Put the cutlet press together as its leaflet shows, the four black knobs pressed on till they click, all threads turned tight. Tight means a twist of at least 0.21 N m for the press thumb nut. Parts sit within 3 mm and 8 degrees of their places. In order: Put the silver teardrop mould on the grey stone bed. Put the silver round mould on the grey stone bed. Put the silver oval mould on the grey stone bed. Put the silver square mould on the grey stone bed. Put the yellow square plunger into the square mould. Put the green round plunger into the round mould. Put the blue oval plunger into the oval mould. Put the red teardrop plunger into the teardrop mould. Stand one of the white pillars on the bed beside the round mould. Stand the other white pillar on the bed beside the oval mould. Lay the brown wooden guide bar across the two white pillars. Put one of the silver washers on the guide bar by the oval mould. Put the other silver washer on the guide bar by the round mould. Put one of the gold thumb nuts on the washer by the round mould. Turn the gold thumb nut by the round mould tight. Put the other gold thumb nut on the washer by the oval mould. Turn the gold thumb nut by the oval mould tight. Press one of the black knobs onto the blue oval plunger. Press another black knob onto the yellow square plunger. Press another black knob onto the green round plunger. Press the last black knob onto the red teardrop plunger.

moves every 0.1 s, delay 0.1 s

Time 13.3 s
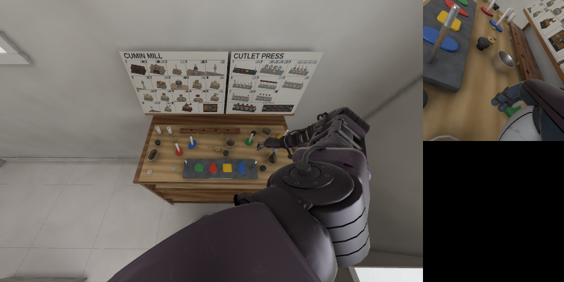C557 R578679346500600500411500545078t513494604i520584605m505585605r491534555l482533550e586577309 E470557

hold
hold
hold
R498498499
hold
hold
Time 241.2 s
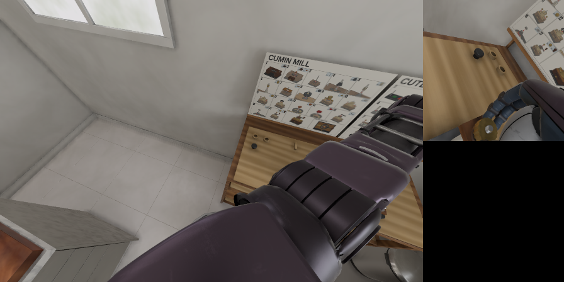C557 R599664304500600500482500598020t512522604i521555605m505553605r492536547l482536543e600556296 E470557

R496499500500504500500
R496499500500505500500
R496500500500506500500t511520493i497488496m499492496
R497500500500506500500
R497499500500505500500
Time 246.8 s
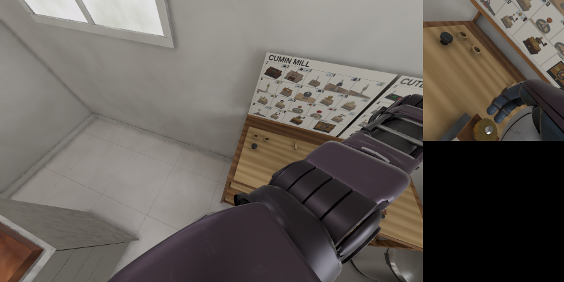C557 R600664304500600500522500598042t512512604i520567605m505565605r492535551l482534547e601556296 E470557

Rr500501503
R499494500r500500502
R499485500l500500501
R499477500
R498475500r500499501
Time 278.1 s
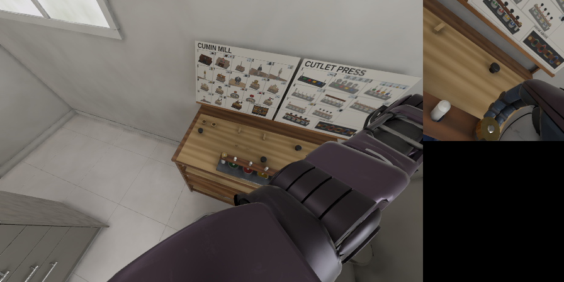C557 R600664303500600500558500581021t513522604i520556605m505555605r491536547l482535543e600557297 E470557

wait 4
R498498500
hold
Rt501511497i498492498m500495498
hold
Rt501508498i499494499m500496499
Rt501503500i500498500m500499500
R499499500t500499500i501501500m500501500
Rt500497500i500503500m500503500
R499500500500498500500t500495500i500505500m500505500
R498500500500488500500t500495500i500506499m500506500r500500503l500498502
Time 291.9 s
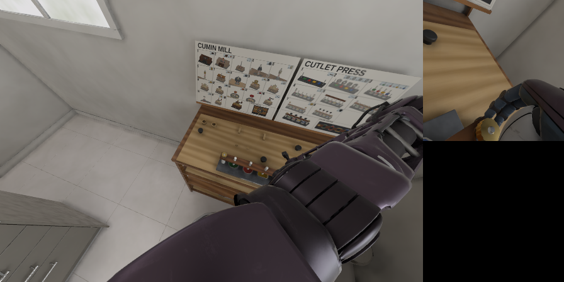C557 R600664303500600500599500510026t512519605i520559605m505555606r492534555l482533550e600559298 E470557

Rt500503499i500499500m500498499
Rt501509498i500498499m500494498r500500499l500500499
Rt501516496i499496498m500493497r500500497l500500498
Rt502517496i499494498m500492497l501500498
Rl501500498
Rr500500498l501501498
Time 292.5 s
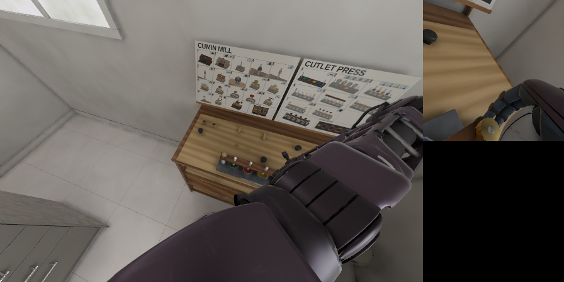C557 R600664303500600500599500510021t512521604i520555605m505554605r492534553l482533548e600559298 E470557

R499499500500507500500r500500498l500500498
R499499500500519500500r500500498l500500498
R500499500500534500500
R500499500500549499500r500500498l500500498
R500499500500558499500
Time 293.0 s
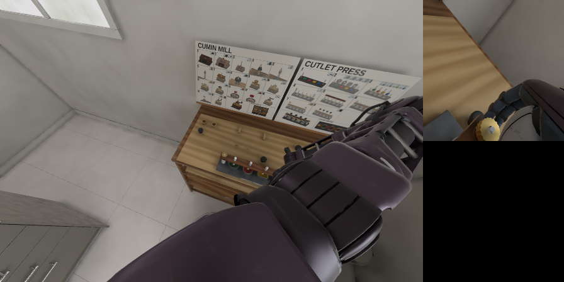C557 R601664303500600500595500470021t512520604i520554605m505553605r492534550l482533545e600560298 E470557

R500500500500562500500
R500499500500562500500i499496499r499501498l500501499
R500499500500562500500
R500499500500561500500
R500499500500562500500
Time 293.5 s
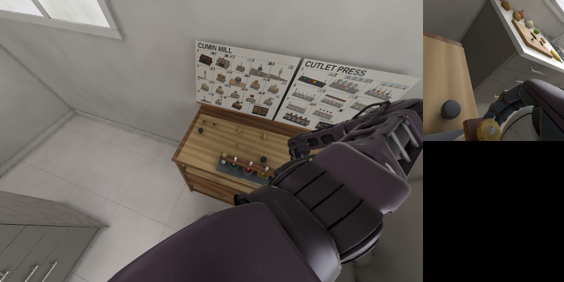C557 R600664303500600500533500406022t511520604i519555605m505554605r491535548l482534543e599561298 E470557

R500499499500562500500
R500499499500562499500t505515496r500501499l500501499
R500499499500562499500
R500499499500562500500
R501499499501562500500
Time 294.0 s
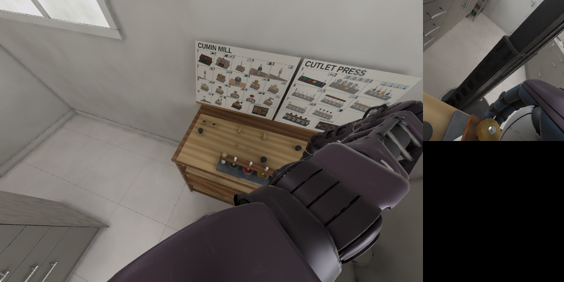C557 R600664303500600499436499423021t511521604i519555605m505555606r491536547l482535542e599562297 E470557

R501499499501562500500
R501499499500563499500
R500499499500562500500
R500499499500562500500
R500499498500562499500
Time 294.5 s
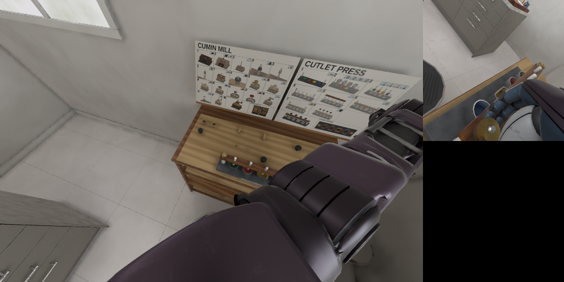C557 R600664304499600500401499517021t513521604i520556605m505555606r491536547l482535542e600560296 E470557

R500499498500561499500
R500499498500562499500
R500499498500562500500m499491496
R499499499500562500500
R499499499500562500500
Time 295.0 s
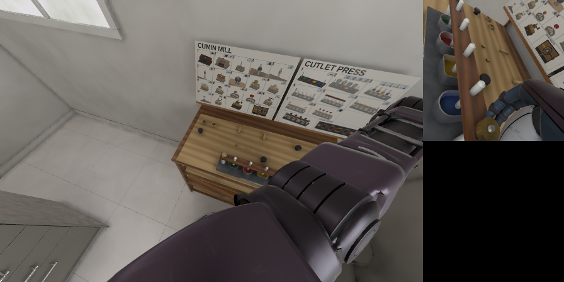C557 R600665304499600500474500597021t514522604i520556605m504554605r491536547l482535542e601557296 E470557

R499499499500562499500
R499499499499556499500t500514496i499494498
R499499499499546500500
R499499499500530500500
R499499499500515500500
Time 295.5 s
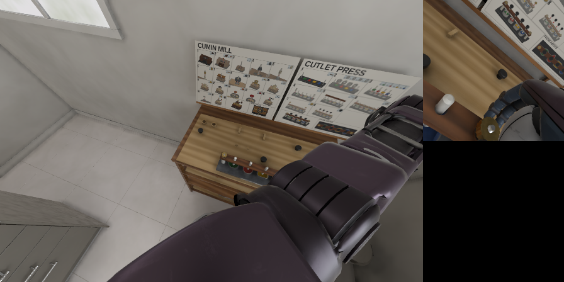C557 R600665303500600500555500584021t513521604i520556605m504554605r491536547l482535542e600557296 E470557

Rt500509498i500496499m501495498
hold
hold
R499498500t500505499i499498499m500497499
R499497500t500501500i499500500m499500500
Rt500498500i499502500m499502500
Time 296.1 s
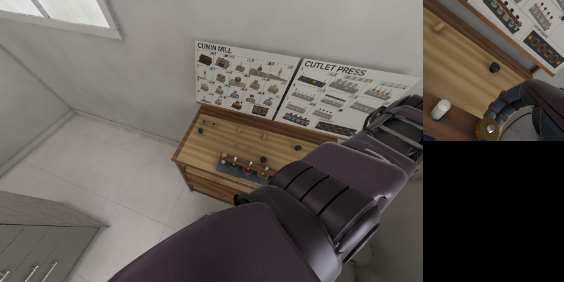C557 R600664303500600500558500581022t513521604i520556605m505554605r491536547l482535542e600557297 E470557

R499498500500497499500t500496500i500504500m499504500
R499499500500479499500t500496500i500505500m500505500
R499499500500458500500i500503500m500505500
R499499500500444500500i500502500m501504500r500498502l500499501
R499500499500440500500m501503500r500498505l500498504
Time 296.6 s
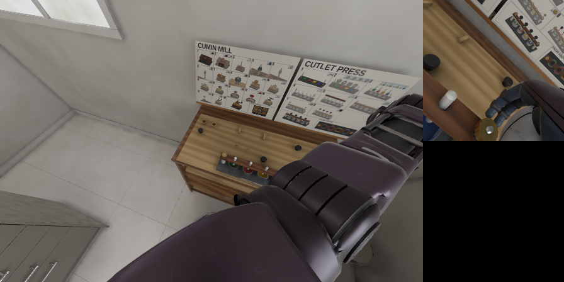C557 R601664304500600500516500599032t513516605i520561605m504561605r491535547l481535542e600556297 E470557

R498500499500438500500r500499504l501497504
R498500499499438500500r500500506l501499505
R499499499499438500500
R499499500499439500500r500500504
R499499500500439500500l500500501
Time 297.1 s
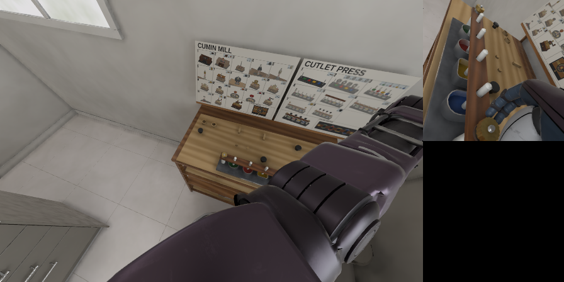C557 R600664303500600500423500564034t513516605i520562605m505562605r492534554l482533548e600557296 E470557

R499500500500439500500l500500501
R499500500500438500500l500500501
R499500500499439500500
R499499500499439500500i500501500
R499499500499438500500
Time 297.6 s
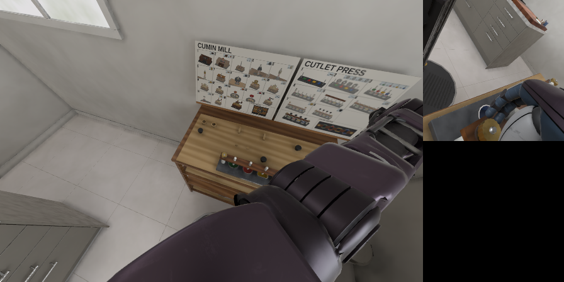C557 R600664303500600500406500467034t513516605i520562605m505562605r491534555l482533549e600560297 E470557

R499499501500438500500
R499499501500439500500
R498499501500439499500
R498500501500438499500
R498500501500439500500
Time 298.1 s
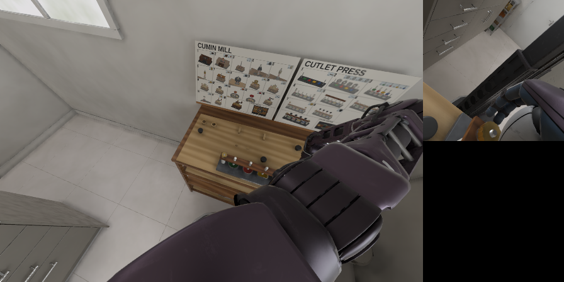C557 R601664303500600500481500402034t513516605i520563605m505562605r491534555l482533549e599561298 E470557

R498499502500445500500
R498499502500464500500
hold
R498500500500497500500
hold
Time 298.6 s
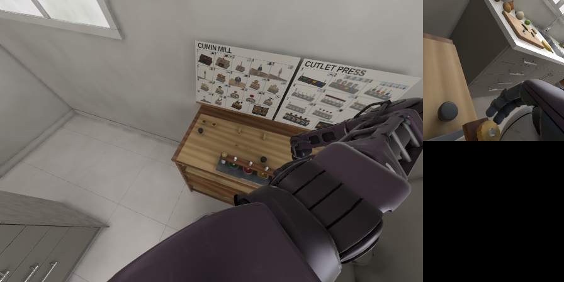C557 R601664303500600500533500405034t513516605i520563605m505562605r491534555l482533549e599561299 E470557

hold
R496499499t500505500i500490500m500495500
R495499499
R495499499t500505500i500496500m500495500
Rt499504500m500495500
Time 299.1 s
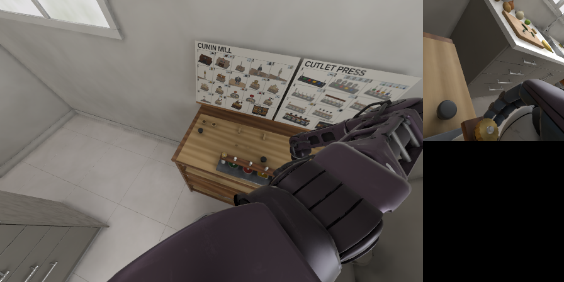C557 R600664303500600500533500405025t513519605i520556605m505558605r491534555l482533549e599561299 E470557

R498500500t499502500i500498500m500499500
R499500500500502500500t500507498i499494499m500497499r500500499l500500499
R499500499500513500500t501513497i499490498m500495498r500500497l500500498
R498500499500528500500t501510497i499492498m500496498l501500498
R498500499500544500500t501511497i499491498m500496498l501501498
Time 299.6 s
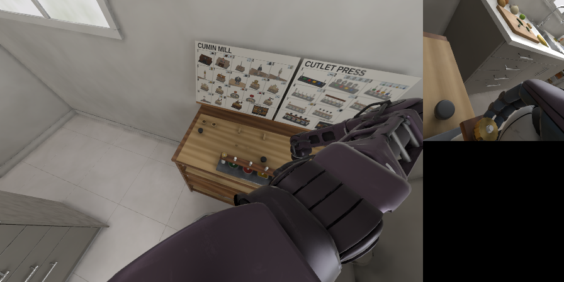C557 R599664303500600500522500402021t513521604i520556605m505555605r492534554l482533548e599561299 E470557

R498499499500554500500m500497499r500500498l501501498
R499499499500559500500t502514497m500497499r500500498
R498499499500561500500t502516496i498492498m500496499r500500498l500500498
R498499499500562500500t503518495r500500498l500500498
R498499499500562500500t504518495r500500498
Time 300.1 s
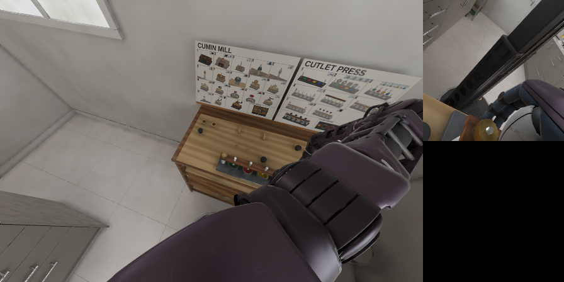C557 R599664303500600499427500432021t511520604i520554605m505553604r492534551l482534545e599560297 E470557

R498499499500561500500r500500498l500500498
R498499498500561500500i498492497r500501498
R498499498501561500500
R498499498501559500500
R498499498500551500500
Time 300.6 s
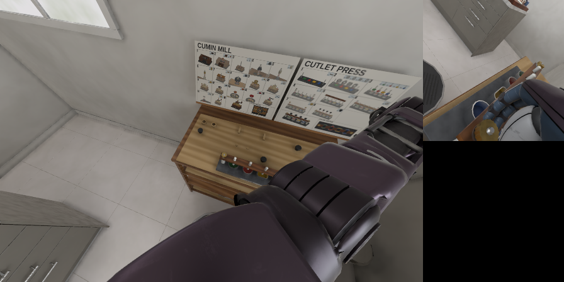C557 R599664303500600500402500517021t511521604i520554605m505554604r492535548l482534543e600558296 E470557

R498499498500541500500t506518495r500501499l500501500
R497499498500524500500
R497499498500510500500
Rt508517495i499490497m500494498
hold
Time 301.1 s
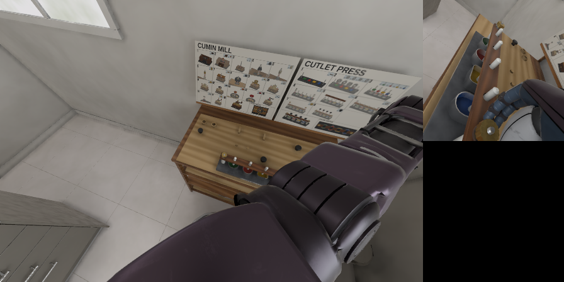C557 R600664304500600500421500561021t510521604i520555605m505555605r492536547l482535543e600557296 E470557

hold
R497499498500503500500t509525491i498486496m499490496
R497499498500506500500t509532486i497483494m499486494
R497499498500508500500
R497499498500508500500t509533485i496481492m500485493
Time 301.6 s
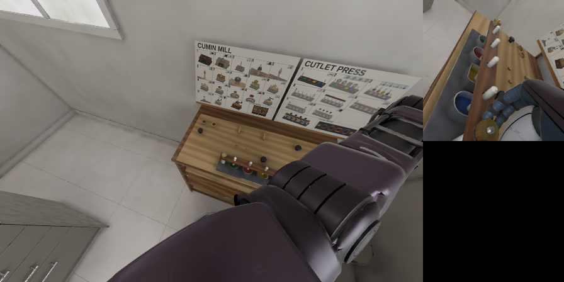C557 R600664304500600500425500566019t512522604i521554605m504554605r492536547l482535543e600557296 E470557

R496499498500508500500m500485494
R496499498499508500500t509532486i497481493m500486494
R497499498499508500500t509530488i498482494m500487495
R497499498500507501500t509528489i498484494m500488495
R497499498500505501500t509525491i497486495m500490496
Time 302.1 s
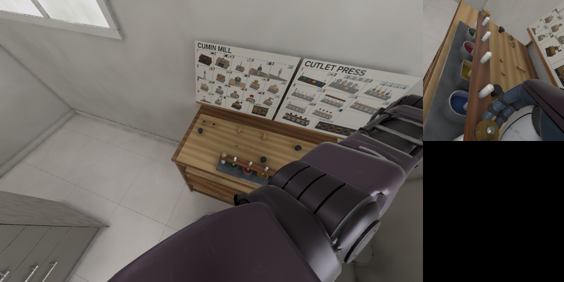C557 R600664303501600500434501575019t512522604i521554606m505554605r492536547l482535543e600557296 E470557

Rt509521493i497487496m500492497
Rt509518495i497489497m500493498
Rt508516496m500494498
R496500498500500500500t508516496i498489497
Rt507515496
R497500498t507516495
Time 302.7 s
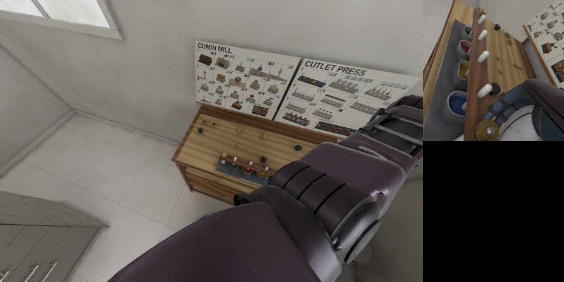C557 R600664303500600500436500577021t513522605i520555606m504555605r492536547l482535543e600557296 E470557

R497500498500501500500t507518494i498489496m500493497
R497500498500504500500t507520494i497487496m500492497
R497500498500507500500t507522493i497486495m500491496
R497499499499508500500t507525491i497485495m500490496
R497499499499508500500i497485494
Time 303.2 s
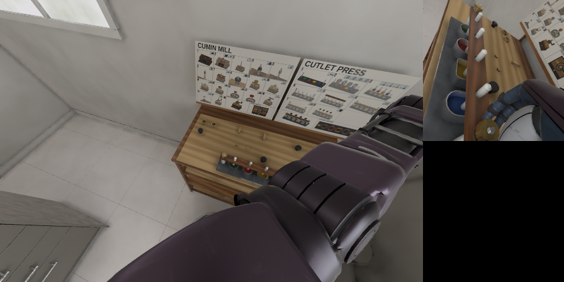C557 R600664304501600500441500581020t513522605i520554606m504554605r492536547l482535543e600557296 E470557

R497500499500508501500t507525491
R497500499500508501500
R498499498500508500500
R498499499500507500500
hold
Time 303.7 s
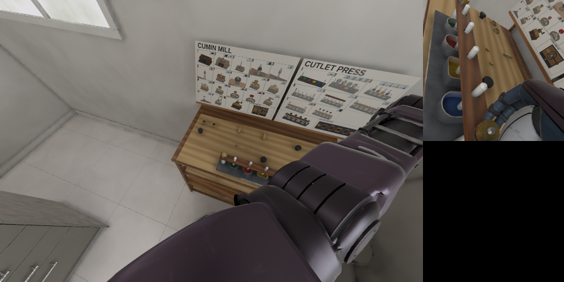C557 R600664304500600500451500587020t513522605i520554605m504554605r492536547l482535543e600556296 E470557

R498500499500502500500
hold
hold
R498499499500503500500
R499499499500506500500
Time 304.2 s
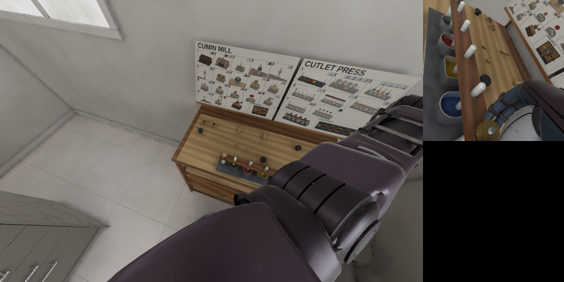C557 R600664303500600500454500589020t512522605i520554605m504555605r492536547l482535543e600556296 E470557

R499500499500507500500
R499500499500507500500
R499499499500508500500
R499499500500508500500
Rt502523492m501488495
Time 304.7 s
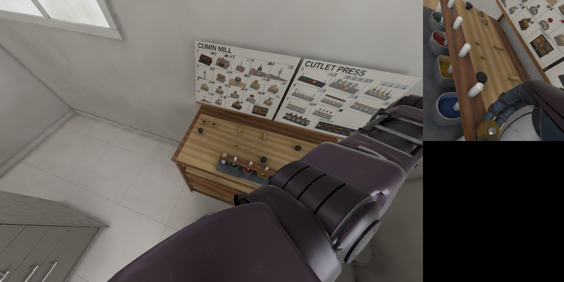C557 R600664303500600500465500594018t518524604i519554605m504555605r492536547l482535543e601556296 E470557

hold
hold
R501500500t500512497i499493498m500493498
R502499500t500501500i500499500m499500500
R502499500t500498500i500502500m499502500
R502500500500499499500t500496500i500504500m499504500
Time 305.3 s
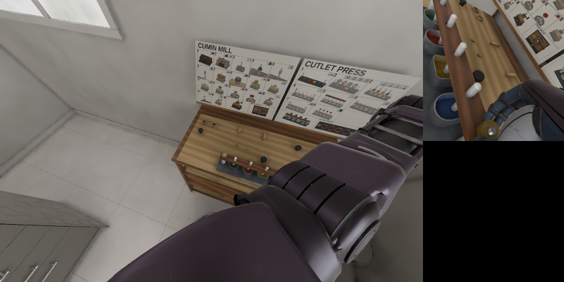C557 R600664303500600500467500594022t518522605i520556606m505557606r492536547l482535543e601556296 E470557

R501500500500493499500t499493499i499507499m500507499r500500501l500500501
R500500500500488500500t497494500i500507500r500499504l500499503
R499499500500490500500t496497500i500505500m501503500r500499503
R498499500500495500500i500501500r500499505l501498504
Rr500499504l500500503
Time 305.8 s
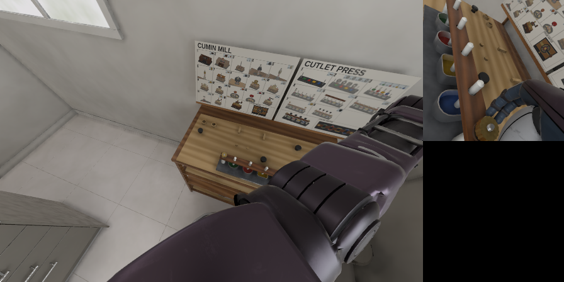C557 R600664303500600500456500590035t514516605i520564605m505563605r492535551l482534546e600557296 E470557

Ri500499500r500499504
Rt499500500r500500502l500500501
Rr500500501l501499502
Rt499505500i500495500m500495500r500500501
R499500501
R499500502t500505500i500495500m500495500
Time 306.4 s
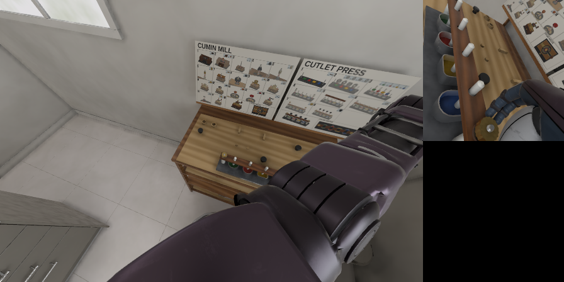C557 R600664304500600500456500590028t513519605i520559605m505559605r492534555l482533550e600557296 E470557

Rt500505500i500495500m500495500
R498499501t500505500i500495500m500495500
Rt500507498i500497499m500497499
Rt502520493i499491497m500493496r500500498l500500498
R499500500500503500500t504531487i498486495m499488494
R499499500500506500500t504529488r500500497
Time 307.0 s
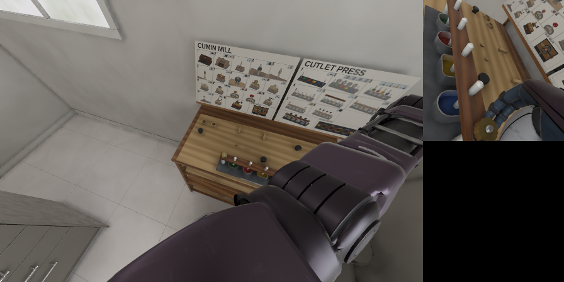C557 R600664304500600500457500590020t512523604i520556605m505554604r492534554l482533549e600557296 E470557

R498499500500507500500t504529488i498485495l501500498
R498499501500507500500t504530487i498484494m500489495r500500498
R497499501500507500500t504523491i498487496m501493497r500500498l501500498
R498499501500508500500t505524491r500500498l500500498
R498499501500508500500t506527489i497486495m501491496r500500498
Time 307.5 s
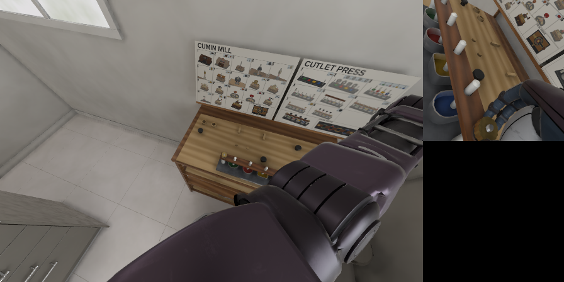C557 R600664304500600500468500595019t511523604i521556605m505553604r492534551l483533546e600557296 E470557

R498499501500507500500t506529487i497485494m500490495r500500498l500500498
Rt507528488i497485495m499490496r500500498
R498499501500502499500r500501498l500501499
Rt509529488l500501499
hold
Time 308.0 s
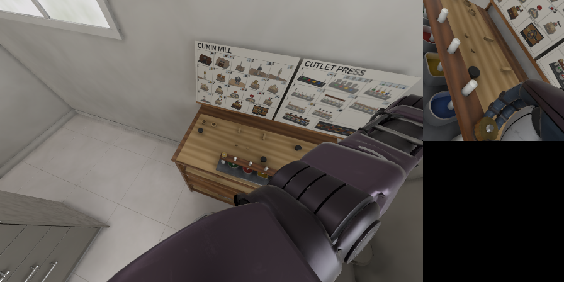C557 R600664304500600500474500597018t510524604i520556605m504553604r492534549l482533544e600557296 E470557

Rt509527488r499501499l500501499
R498499501500501500500
R498499501500503500500t509526489i498486495m501492496
R498499501500504500500
R498499501500505500500
R498499501500505500500
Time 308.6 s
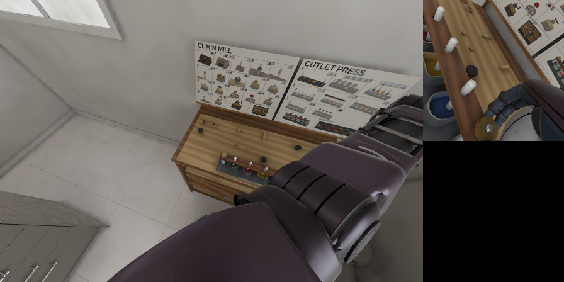C557 R600664304500600500479500598018t510524604i521556605m505554604r491535548l482534543e600556296 E470557

R497499501500505500500
R497499501500504500500t510526490m499491497r500501499l500501500
R498499501500503500500
hold
Rt512526489i496486495
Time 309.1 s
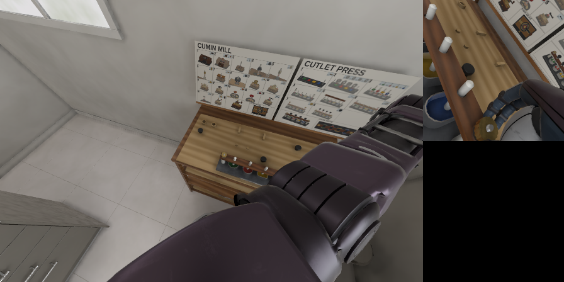C557 R600664304500600500484500599018t509524604i521555605m505553604r491536547l482535543e600556297 E470557

Rm500492497
Rt512525490
R498499501500502500500t512525490
R498499501500504500500t513526489
R497499501500505499500
R497499501500506499500
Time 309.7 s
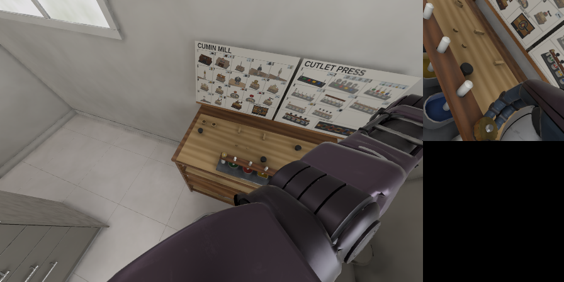C557 R600664304500600500488500599019t510523604i520556605m505553604r491536547l482535543e600556297 E470557

R497499501500506500500
R497499501500505500500
R497499501500504500500
hold
Rt513527489i498485495
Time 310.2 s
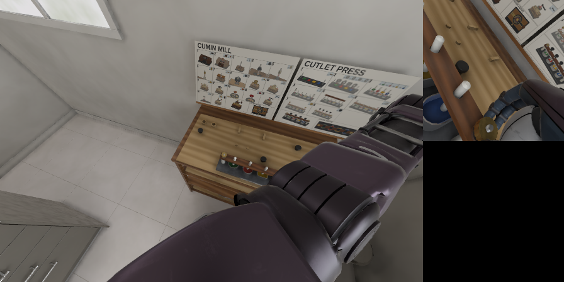C557 R600664304500600500494500600019t510523604i520556605m505553604r491536547l482535543e600556297 E470557

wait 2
R497499501500502500500
R497499501500504500500
R497499501500506500500t514526489m500493497
R497499501500506500500
R497499502500506500500
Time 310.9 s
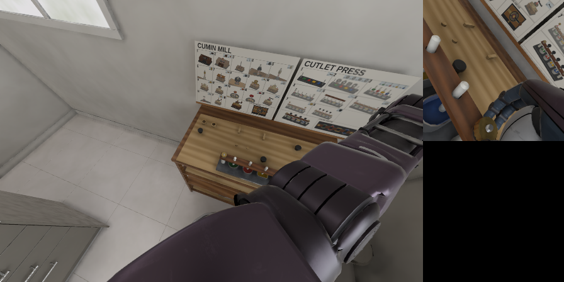C557 R600664304500600500499500600019t510523604i520556605m505553604r491536547l482535543e600556297 E470557

R497499502500505500500
R497499502500504500500
hold
hold
R496499501500503500500
